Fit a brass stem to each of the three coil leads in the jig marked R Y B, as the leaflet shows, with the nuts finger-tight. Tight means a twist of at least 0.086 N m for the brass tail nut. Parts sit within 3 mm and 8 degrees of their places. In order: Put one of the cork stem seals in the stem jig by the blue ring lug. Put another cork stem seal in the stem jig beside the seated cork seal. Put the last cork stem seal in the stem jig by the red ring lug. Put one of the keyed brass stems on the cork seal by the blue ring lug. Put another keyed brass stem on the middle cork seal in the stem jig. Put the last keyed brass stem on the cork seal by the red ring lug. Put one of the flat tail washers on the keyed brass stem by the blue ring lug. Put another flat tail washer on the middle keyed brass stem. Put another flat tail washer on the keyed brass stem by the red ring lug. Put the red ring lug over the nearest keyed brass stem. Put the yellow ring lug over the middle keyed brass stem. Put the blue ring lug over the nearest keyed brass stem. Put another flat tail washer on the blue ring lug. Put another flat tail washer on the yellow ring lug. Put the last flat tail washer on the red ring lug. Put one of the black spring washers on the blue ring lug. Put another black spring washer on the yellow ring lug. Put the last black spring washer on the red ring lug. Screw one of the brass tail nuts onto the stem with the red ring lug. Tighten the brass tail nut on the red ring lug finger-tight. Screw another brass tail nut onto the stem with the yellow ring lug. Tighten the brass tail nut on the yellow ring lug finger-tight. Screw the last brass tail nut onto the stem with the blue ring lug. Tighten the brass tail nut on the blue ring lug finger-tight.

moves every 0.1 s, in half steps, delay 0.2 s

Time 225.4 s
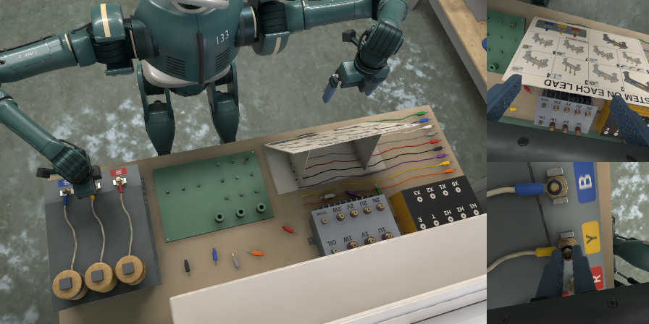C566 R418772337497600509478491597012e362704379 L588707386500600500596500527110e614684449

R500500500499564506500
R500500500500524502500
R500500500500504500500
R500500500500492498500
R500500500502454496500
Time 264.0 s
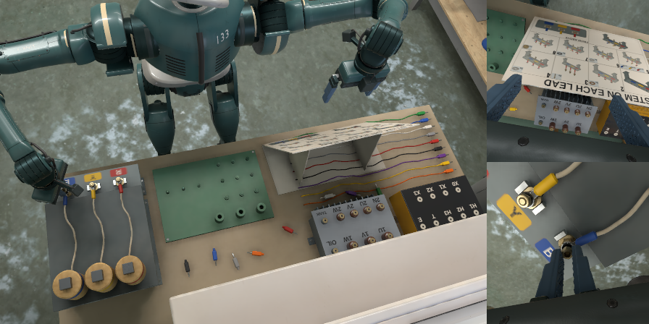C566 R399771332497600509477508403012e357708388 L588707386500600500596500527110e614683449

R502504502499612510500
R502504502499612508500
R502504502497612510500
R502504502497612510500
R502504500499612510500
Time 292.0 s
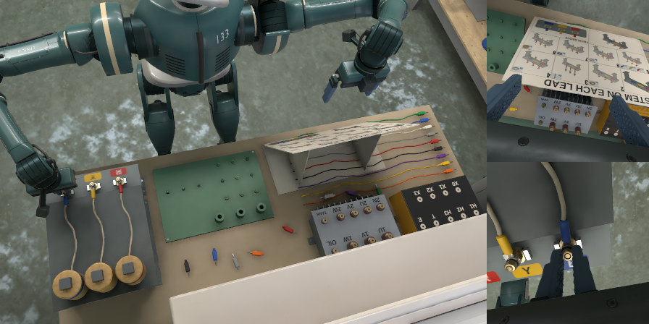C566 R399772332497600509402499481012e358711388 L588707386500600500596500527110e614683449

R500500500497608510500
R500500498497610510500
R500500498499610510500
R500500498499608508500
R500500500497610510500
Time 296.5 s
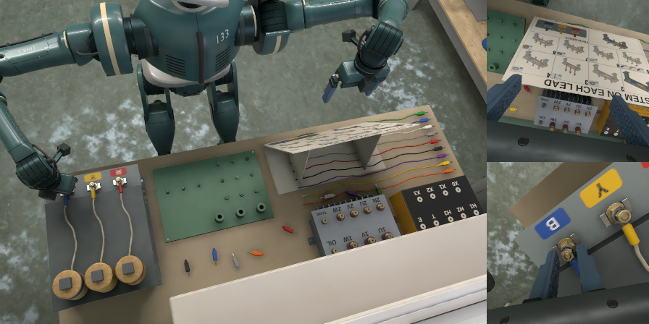C566 R399772332497600508599504488021e357711388 L588707386500600500596500527110e614683449

hold
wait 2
R500500502496514500500
R498500504490528499500
R499500506488532497500
R499500508490538497500
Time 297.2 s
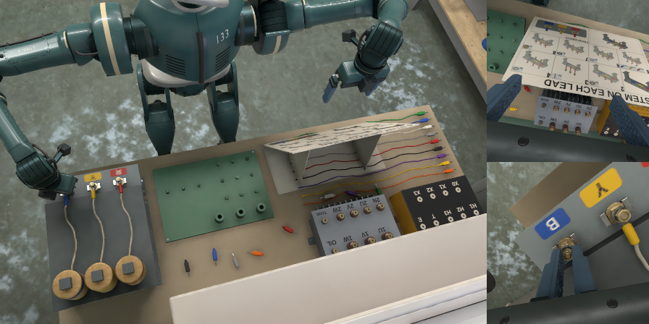C566 R399772332497600507599504485012e357710389 L588707386500600500596500527110e614683449

R501502506494566501500
R500500504498596500500
R500500502502610500500
R500500502502612500500e498508500
R500500502502614500500
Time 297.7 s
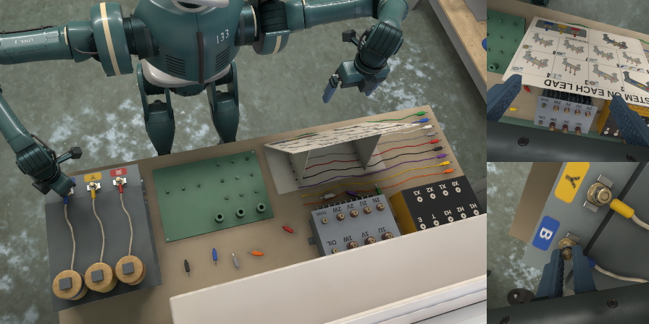C566 R399772333499600499577500436012e356702393 L588707386500600500596500527110e614683449

R500500502502614500500
R500500502502612500500
R500500502502612500500
R500500502500612500500
R502500502500614500500
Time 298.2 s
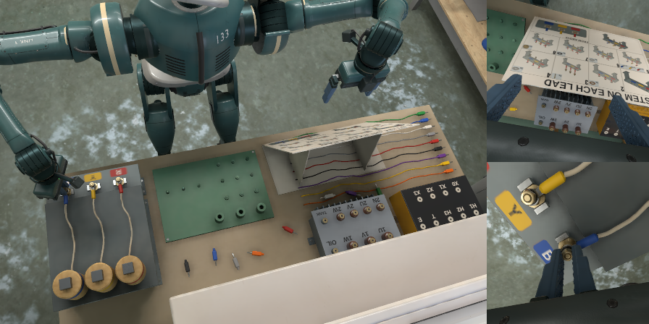C566 R399772333500600500484500401012e356703393 L588707386500600500596500527110e614683449

R502500502502614500500
R502500502502614500500
R500500502502614500500
R500500502502614500500
R500500502502614500500
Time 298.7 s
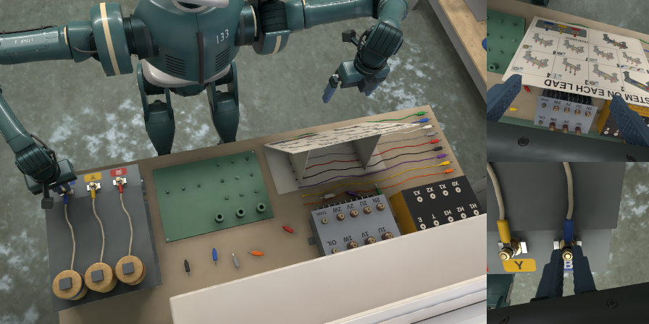C566 R399772333500600500407499463012e356702393 L588707386500600500596500527110e614683449

R500500502502612500500
R500500502502614500500
R500500502502614502500
R500500502502614502500
R500500502500610500500
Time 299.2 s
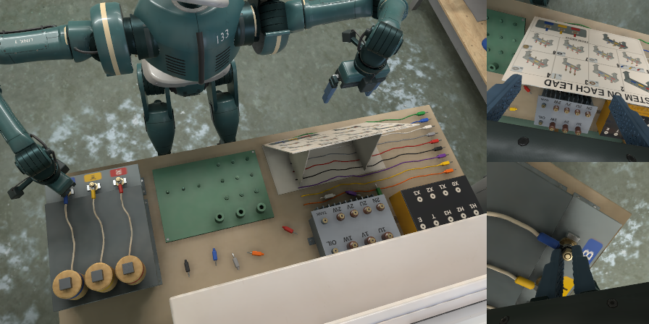C566 R399772333500600500421500562012e356702393 L588707386500600500596500527110e614683449

R500500502500586500500
R500500502502562500500
R500500500502552500500
R500500502502550500500
R500500502500548500500
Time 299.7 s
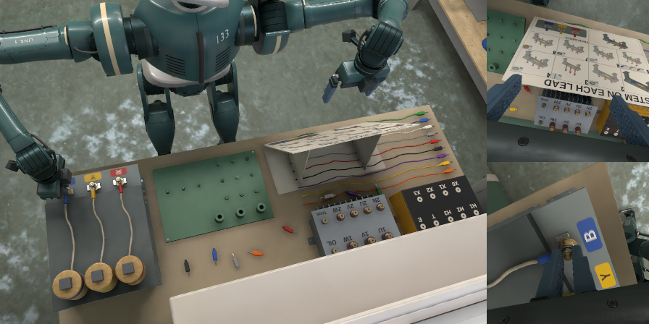C566 R399772333500600499495501600012e356702393 L588707386500600500596500527110e614683449

R500500502500548500500
R500500502502550500500
R500500502502550500500
R500500502502550500500
R500500502500546500500
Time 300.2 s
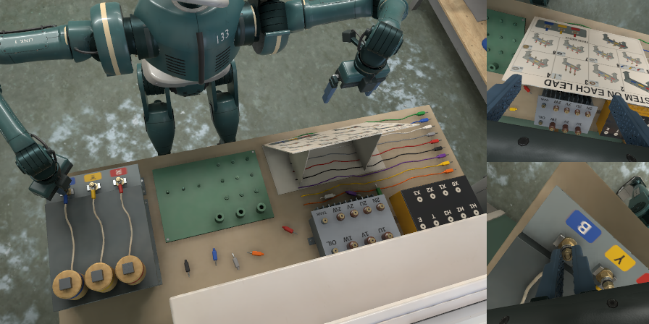C566 R399772333500600500539501592012e356702393 L588707386500600500596500527110e614683449

R500500500500530500500
hold
R500500500500500500500
hold
hold
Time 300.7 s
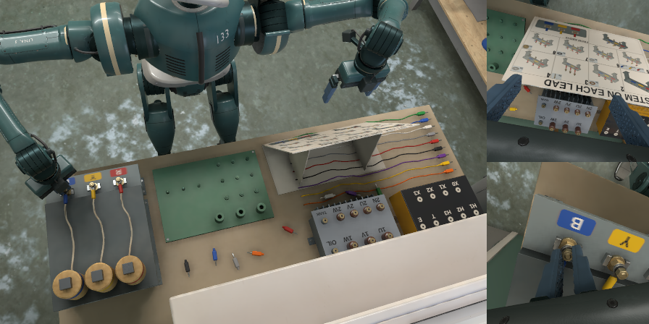C566 R399772333499600500566501576013e356702393 L588707386500600500596500527110e614683449

hold
hold
R500500500500484500500
R500500500500472500510
R500500500500478500500
hold
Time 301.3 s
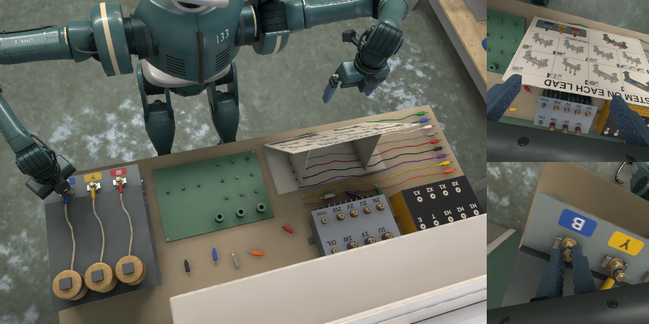C566 R399772333499600499559501581012e356702393 L588707386500600500596500527110e614683449

hold
hold
hold
hold
hold
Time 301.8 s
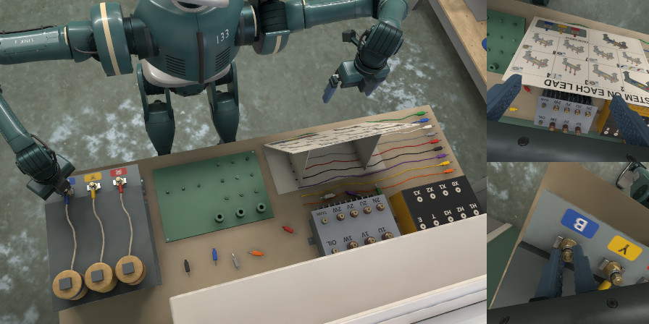C566 R399772333499600499554501584018e356702393 L588707386500600500596500527110e614683449

R500498500
R500492500
R500484500
R500472502
R499460506
R495444515
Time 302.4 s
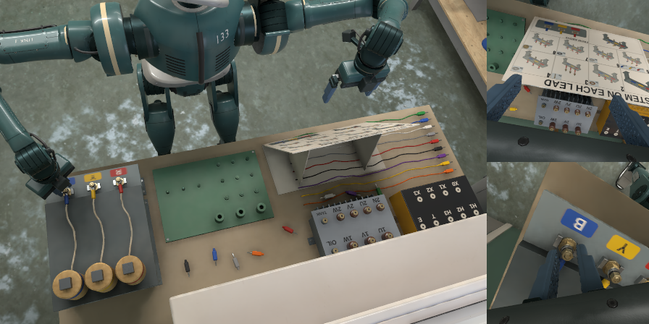C566 R399771333499600499554501584022e356702393 L588707386500600500596500527110e614683449

R492434523
R489432533
R488438541
R490452539
R491468533
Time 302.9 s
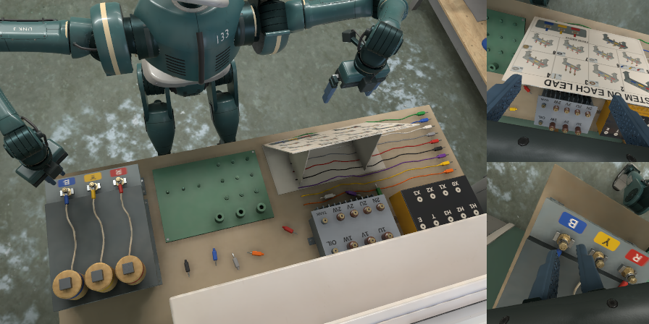C566 R397756338499600499554501584022e356691400 L588707386500600500596500527110e614683449

R494482523
R495490513
R498496504
hold
R500500500
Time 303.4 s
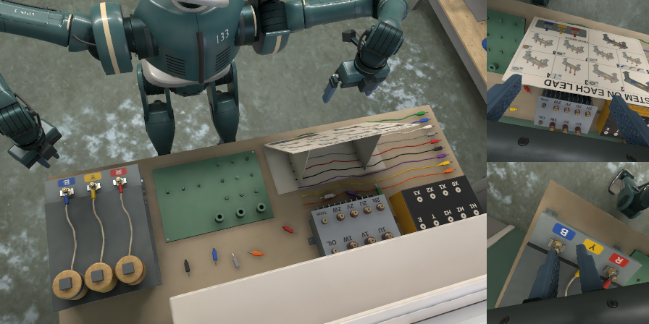C566 R395748346500600499554501584022e357682409 L588707386500600500596500527110e614683449

hold
hold
hold
hold
hold
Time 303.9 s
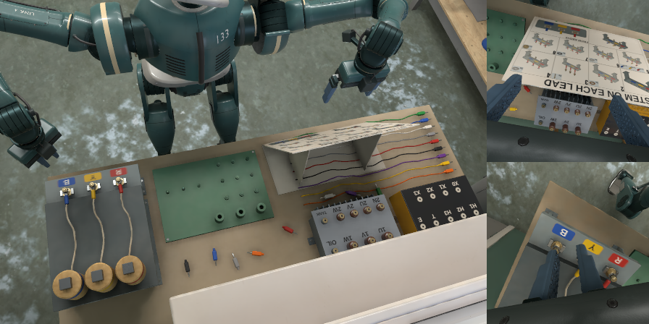C566 R395748346500600499554501584022e357682410 L588707386500600500596500527110e614683449

hold
hold
hold
hold
hold
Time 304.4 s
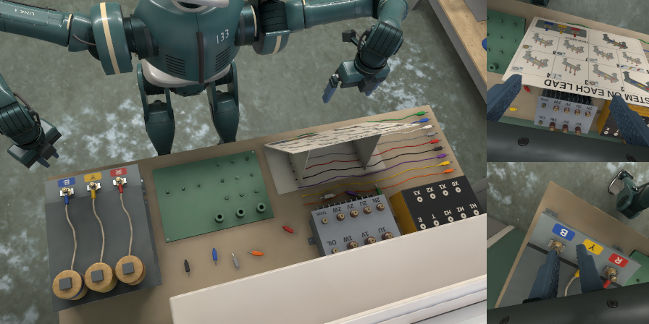C566 R395748346500600499554501584022e357682410 L588707386500600500596500527110e614683449

done
